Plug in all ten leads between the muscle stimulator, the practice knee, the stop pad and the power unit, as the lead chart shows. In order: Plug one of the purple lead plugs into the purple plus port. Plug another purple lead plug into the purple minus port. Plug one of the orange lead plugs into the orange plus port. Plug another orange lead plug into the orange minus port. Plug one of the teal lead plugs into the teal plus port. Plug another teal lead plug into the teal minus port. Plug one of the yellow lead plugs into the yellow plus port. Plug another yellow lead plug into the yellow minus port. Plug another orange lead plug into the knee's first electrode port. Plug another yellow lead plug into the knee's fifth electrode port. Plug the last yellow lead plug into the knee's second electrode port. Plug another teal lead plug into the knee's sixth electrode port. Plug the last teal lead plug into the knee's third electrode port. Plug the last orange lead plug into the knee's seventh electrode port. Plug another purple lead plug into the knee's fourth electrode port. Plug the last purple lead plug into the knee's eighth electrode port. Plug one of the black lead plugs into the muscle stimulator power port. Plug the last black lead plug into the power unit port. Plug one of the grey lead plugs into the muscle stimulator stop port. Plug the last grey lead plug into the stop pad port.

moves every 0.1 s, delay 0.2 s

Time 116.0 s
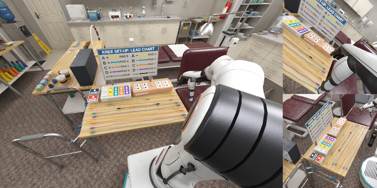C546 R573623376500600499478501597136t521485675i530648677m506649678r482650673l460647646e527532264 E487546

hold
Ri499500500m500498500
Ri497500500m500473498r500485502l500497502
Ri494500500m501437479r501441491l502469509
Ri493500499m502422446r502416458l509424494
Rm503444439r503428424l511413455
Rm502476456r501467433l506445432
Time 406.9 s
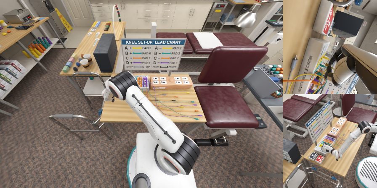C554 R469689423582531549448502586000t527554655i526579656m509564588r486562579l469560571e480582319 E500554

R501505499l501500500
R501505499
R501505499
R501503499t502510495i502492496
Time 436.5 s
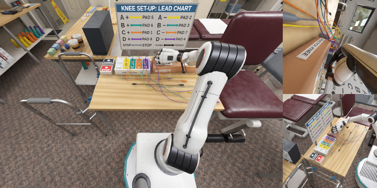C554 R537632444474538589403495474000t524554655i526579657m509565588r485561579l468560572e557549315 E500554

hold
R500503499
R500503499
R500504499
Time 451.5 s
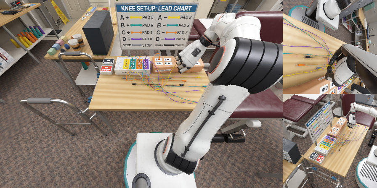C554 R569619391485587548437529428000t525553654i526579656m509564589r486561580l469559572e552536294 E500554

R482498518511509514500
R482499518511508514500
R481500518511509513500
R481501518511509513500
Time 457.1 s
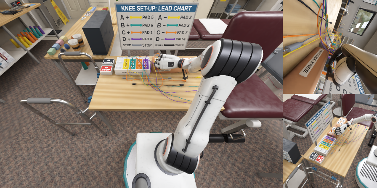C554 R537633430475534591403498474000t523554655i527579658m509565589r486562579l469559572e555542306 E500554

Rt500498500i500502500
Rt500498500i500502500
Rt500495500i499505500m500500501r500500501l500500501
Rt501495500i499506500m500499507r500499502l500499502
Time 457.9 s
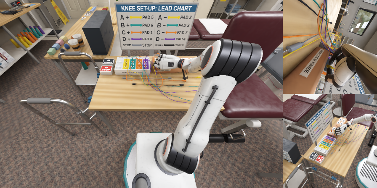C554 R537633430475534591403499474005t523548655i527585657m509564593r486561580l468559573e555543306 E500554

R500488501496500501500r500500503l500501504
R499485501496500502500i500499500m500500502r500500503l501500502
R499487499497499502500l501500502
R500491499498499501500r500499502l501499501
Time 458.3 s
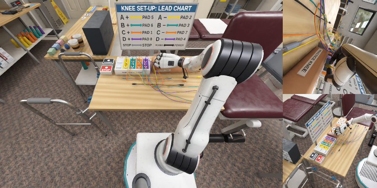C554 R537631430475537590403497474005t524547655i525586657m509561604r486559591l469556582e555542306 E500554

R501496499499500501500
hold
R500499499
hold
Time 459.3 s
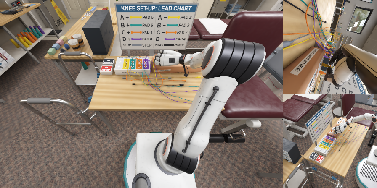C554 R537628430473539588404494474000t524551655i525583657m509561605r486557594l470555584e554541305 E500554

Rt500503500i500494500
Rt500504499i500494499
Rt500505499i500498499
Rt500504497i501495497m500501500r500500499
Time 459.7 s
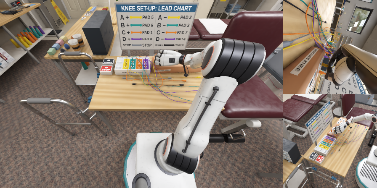C554 R537628430473539588404494474000t524554655i526577657m509561605r486557594l470555584e554541305 E500554

Rt501504498m500501498r500501498l500501498
Ri501494497m500500497r500501497
Rt501505497m500500497r500501497l500501497
Rt501506497i501494497m500500497r500500497
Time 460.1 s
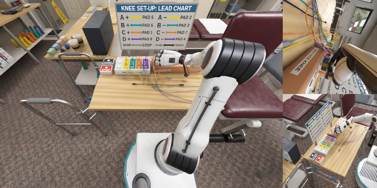C554 R537628430473539588404494474000t524555655i526576657m509562604r486557593l470555584e554541305 E500554

Rt501505498i501496498l501500498
hold
hold
R500501499
R500503499
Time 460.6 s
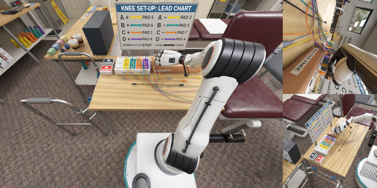C554 R537628430473539588404494474000t524555655i527575657m509562600r486558589l470556580e554541305 E500554

R500505498
R500507498
R500510498t502506497i501494497m500500499r499501499
R501512497
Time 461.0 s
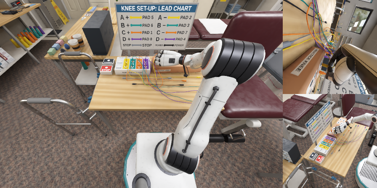C554 R537628430473539588404494474000t524555655i527575657m509562600r486558589l470556580e555542305 E500554

R501512498t502507496i501493496m500500498r500501498l500500499
R499510500
Rt502508496i502491496l500500498
hold
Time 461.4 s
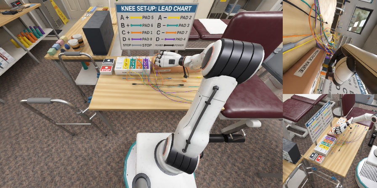C554 R537630430473539588404494474000t524555655i526576657m509562598r486558587l470556579e555542306 E500554

Rt502510496i502490496m500500499r499500499
hold
Rt502511495i502489494m500500498r500500498l501501499
R500509500
Rt502512494i502488493m500500498r500501498
hold
Rt503513493i503487493m500501498l500500499
hold
Rt503514493i503486492r500500498
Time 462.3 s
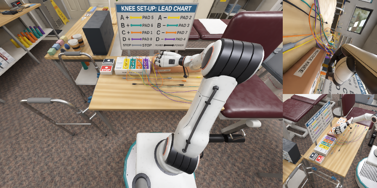C554 R537630430473539588404494474000t523555655i526575657m509562595r486559585l470557577e555542306 E500554

R500509499t500509496i500490495r500500499
R500507499t498502499i497497498m500500501r500500501
R502504495t498500500i496500500r500500501l500500501
R506496487t501498500i499502500
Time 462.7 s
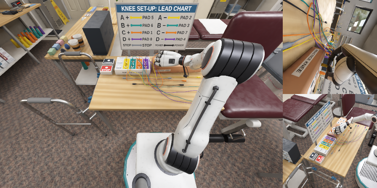C554 R537629430473539588404494474000t524555655i530575658m509563594r486559584l469557576e555542306 E500554

R513491480501498498500t501497500i500503500
R523487478502495494500t500495500i499507500m500499503r500499502l501500502
R528489481502491491500t500495500i498507500m500499506r500499503l501498504
R525492487501488489500m500499507r500501505l501499506
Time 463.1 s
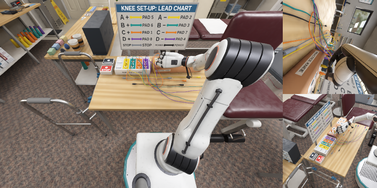C554 R540628425473539588404495473000t524554655i527577657m509563595r486559585l469557577e555540302 E500554

R521496492501487487500i499502499m499500506r499501505l501498504
R518497494502487486500r500500503l500500503
R516498495502488487500m500500503r500499502l500500502
R516498495502488487500m500500502r500499502
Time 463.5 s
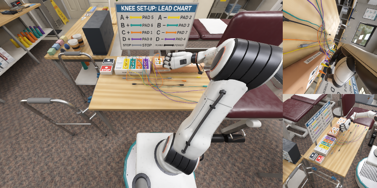C554 R551625418465542584411514456003t524549655i525584657m509562603r486559590l470555583e558540300 E500554

R516498495501487487500m500500502r500499502
R516498495501487487500r500499502
R516498495502487487500
R515498495502487486500
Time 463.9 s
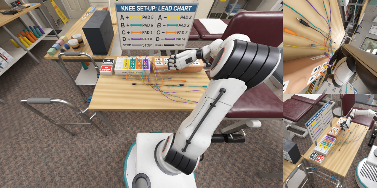C554 R557625416458546578424529442003t524549655i525584657m509562605r486558592l469556584e560541302 E500554

R515498495502488486500
R515499496502488487500
R516499496502487487500
R516499495502487486500
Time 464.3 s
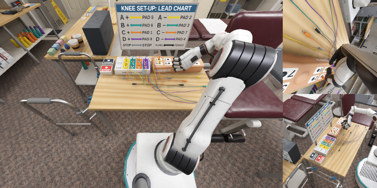C554 R564624413453553570446546429003t524549655i525584657m509561605r486557594l469556584e561542304 E500554

R516499495502488486500
R515499495502488487500
R515499495502487487500
R515499495502487486500
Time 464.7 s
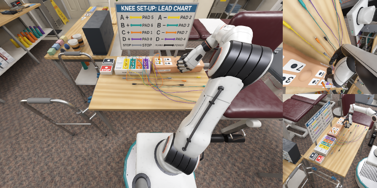C554 R571625410451560563471557423003t524549655i525584657m509561605r486557594l469556584e561543305 E500554

R515499496502488486500
R514499496502489488500
R512499496502490489500
R510499496501492491500
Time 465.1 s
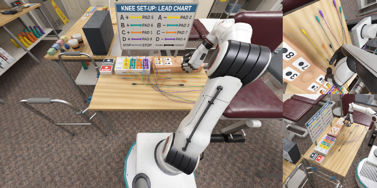C554 R577625408452567556494562422003t524549655i525584657m509561605r486557594l469556584e559543305 E500554

R506499497501495494500
hold
R500499499500500499500
hold
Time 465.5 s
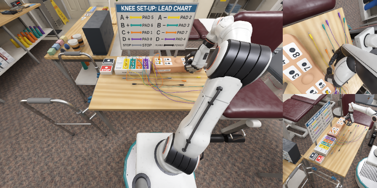C554 R582626407454572552513563424003t524549655i525584657m509561605r486557594l469556584e558542304 E500554

hold
R503499498501497497500
R507500497501494494500
R510500496501492491500
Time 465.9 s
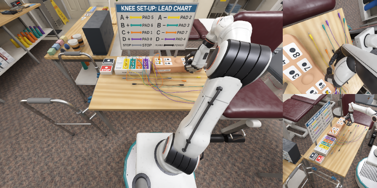C554 R582626407454572552513563424003t524549655i525584657m509561605r486557594l469556584e558542304 E500554

R513500496502490489500
R514499495502489488500
R515500495502488488500
R514501495502488487500
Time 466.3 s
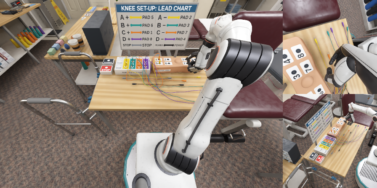C554 R587626405458577547533562429003t524549655i525584657m509561605r486557594l469556584e557541303 E500554

R514501495502489487500
R514501494502489487500
R515501494502488487500
R515501495502488487500
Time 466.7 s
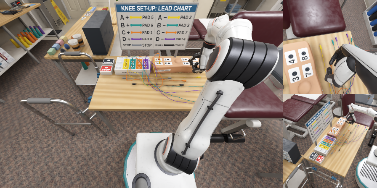C554 R594627403464583543556556439003t524549655i525584657m509561605r486557594l469556584e554539300 E500554

R514502495503489487500
R514503495503489487500
R515503494502489487500
R515503495502489487500
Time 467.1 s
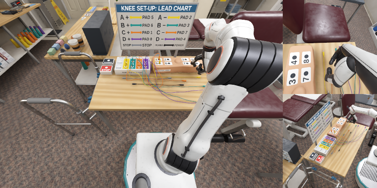C554 R601629401472588540576545453003t524549655i525584657m509561605r486557594l469556584e552536295 E500554

R514504495502489487500
R514505495503488487500
R514505495503488487500
R514506494502489487500
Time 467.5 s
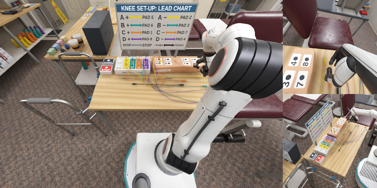C554 R608631399482591538590531470003t524549655i525584657m509561605r486557594l469556584e549534290 E500554

R513509494502489486500
R513513495503489486500
R512517496503489487500
R510521496502491490500
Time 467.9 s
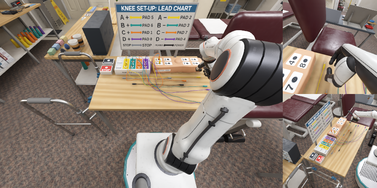C554 R615635397492592538599513489003t524549655i525584657m509561605r486557594l469556584e548532285 E500554

R506523497502494493500
R503522498
R501518498501500499500
R501509499
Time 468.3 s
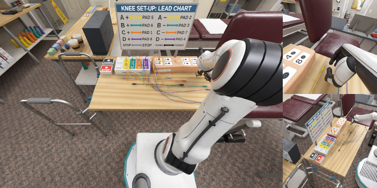C554 R619644397499592540600501502003t524549655i525584657m509561605r486557594l469556584e549532285 E500554

hold
hold
hold
hold
R501501508
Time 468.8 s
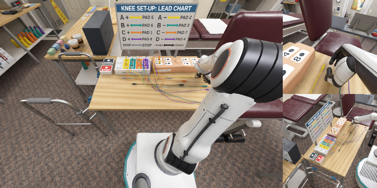C554 R619648396499591541600500502003t524549655i525584657m509561605r486557594l469556584e550533287 E500554

R503503518
R505507524
R505510524
R504515518
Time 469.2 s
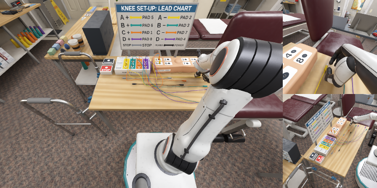C554 R620649402499592540600500502003t524549655i525584657m509561605r486557594l469556584e551534291 E500554

R502517511
R501515505
R500510500
R499505492
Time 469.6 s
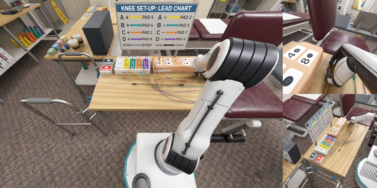C554 R621655408499592540600501502003t524549655i525584657m509561605r486557594l469556584e554539300 E500554

R500502485
R500502482t499500500
R500500484
R499490491
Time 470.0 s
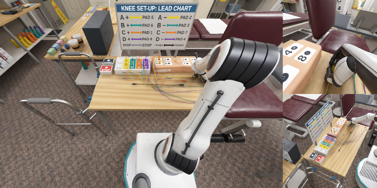C554 R621658406499591541600500502002t525550654i525584656m509561605r486557594l469556584e555539300 E500554

R499480498500502499500
R499480501500508499500
R498488501500514500500
R497493501500517500500
